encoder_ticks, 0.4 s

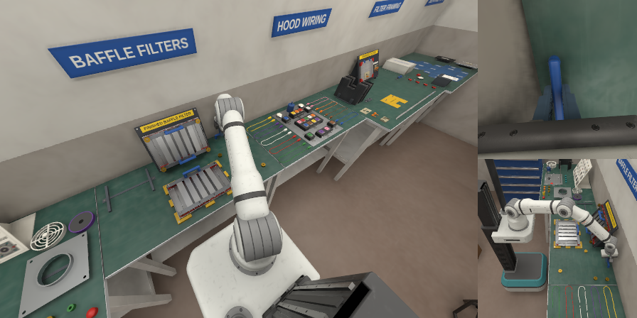R joints 22 66 59 5 45 -113, 756 -261 34, 18 0 -98, -98 5 -18, 13. Torso joints 543. Base. Camera -12 107 769, 53 -36 -77, -56 -83 0
2295,2804,2721,2108,2557,768,13,543,0,0,2048

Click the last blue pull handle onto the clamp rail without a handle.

2295,2784,2733,2107,2564,769,0,543,0,0,2048
